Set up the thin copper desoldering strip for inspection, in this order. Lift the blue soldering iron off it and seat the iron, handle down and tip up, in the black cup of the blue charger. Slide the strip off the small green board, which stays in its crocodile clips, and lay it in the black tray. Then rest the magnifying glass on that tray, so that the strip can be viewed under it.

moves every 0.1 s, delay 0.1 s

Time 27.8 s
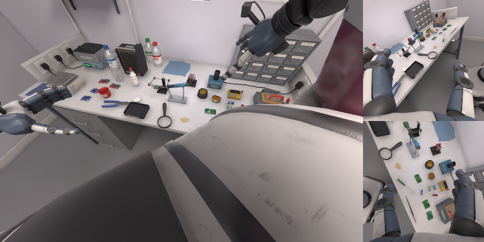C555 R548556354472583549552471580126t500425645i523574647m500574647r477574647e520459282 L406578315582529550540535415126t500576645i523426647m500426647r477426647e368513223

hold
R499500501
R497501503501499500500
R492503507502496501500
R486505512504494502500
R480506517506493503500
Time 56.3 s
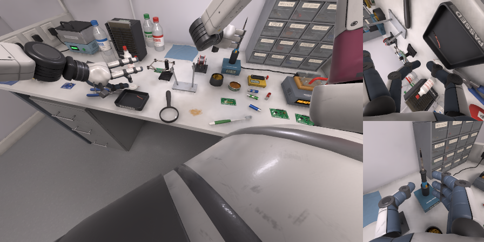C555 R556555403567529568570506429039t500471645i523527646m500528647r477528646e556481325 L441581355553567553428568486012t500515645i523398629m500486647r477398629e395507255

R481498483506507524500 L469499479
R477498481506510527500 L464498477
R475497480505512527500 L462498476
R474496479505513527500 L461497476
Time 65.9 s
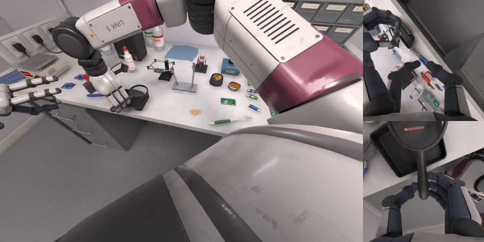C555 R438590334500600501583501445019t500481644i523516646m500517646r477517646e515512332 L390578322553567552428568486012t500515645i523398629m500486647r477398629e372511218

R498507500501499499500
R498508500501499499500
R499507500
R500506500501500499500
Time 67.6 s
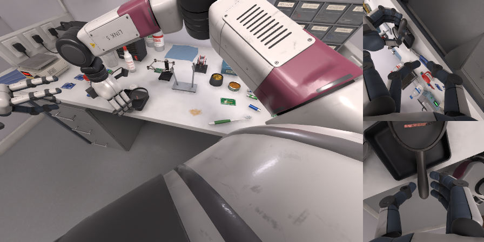C555 R437595334502600502584500446038t500471645i523526647m500527647r477527647e513514331 L390578322553567552428568486012t500515645i523398629m500486647r477398629e372511218

hold
R500499500
R500491500i500501500
R500482500500500501500
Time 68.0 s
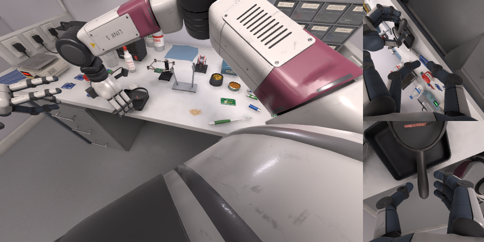C555 R437593334502600502584500446044t500468645i523530647m500530647r477530647e513514331 L390578322553567552428568486012t500515645i523398629m500486647r477398629e372511218

R502473498502500504500
R506467496505500507500
R509466495507500511500
R510467494509500514500
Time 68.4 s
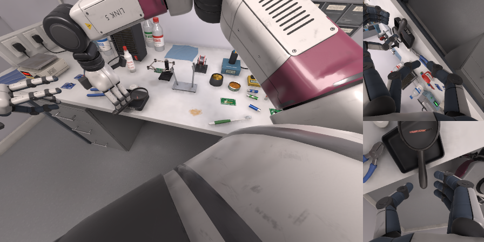C555 R439580333491599509583512446044t500468645i523530647m500530647r477530647e521504332 L390578322553567552428568486012t500515645i523398629m500486647r477398629e372511218

R511469493510500515500
R510470493510500515500
R509475494508499513500
R507481495505499509500
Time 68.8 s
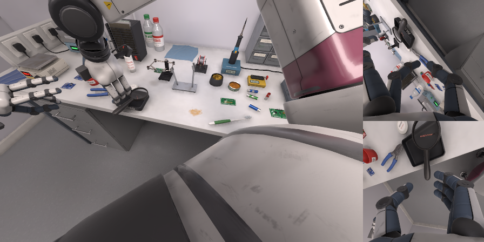C555 R443568330470593523578538450045t500468645i523530647m500530647r477530647e536492331 L390578322553567552428568486012t500515645i523398629m500486647r477398629e372511218

R503490498502500505500
hold
R500499500
hold
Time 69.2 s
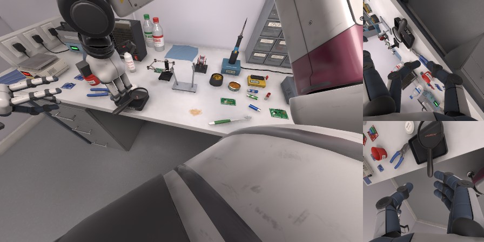C555 R444565330466591524576542451045t500468645i523530647m500530647r477530647e539491331 L390578322553567552428568486012t500515645i523398629m500486647r477398629e372511218

R500500500501500500500
hold
hold
hold
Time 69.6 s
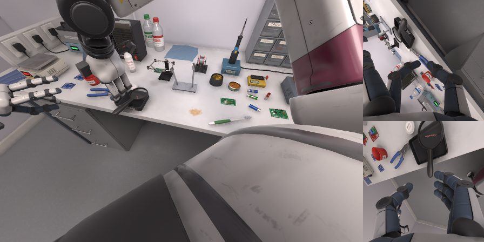C555 R444565330466590525576543451045t500468645i523530647m500530647r477530647e539490330 L390578322553567552428568486012t500515645i523398629m500486647r477398629e372511218

hold
hold
hold
hold
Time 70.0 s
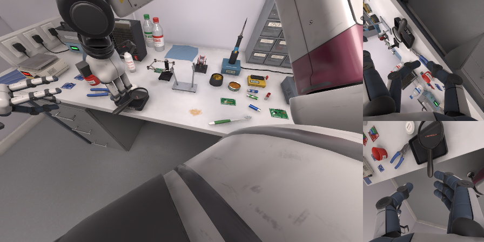C555 R444565330466590525576543451045t500468645i523530647m500530647r477530647e539490330 L390578322553567552428568486012t500515645i523398629m500486647r477398629e372511218

hold
hold
hold
hold
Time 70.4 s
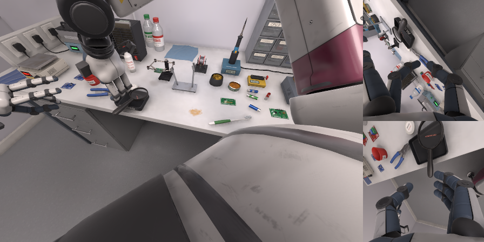C555 R444565330466590525576543451045t500468645i523530647m500530647r477530647e539490330 L390578322553567552428568486012t500515645i523398629m500486647r477398629e372511218

done
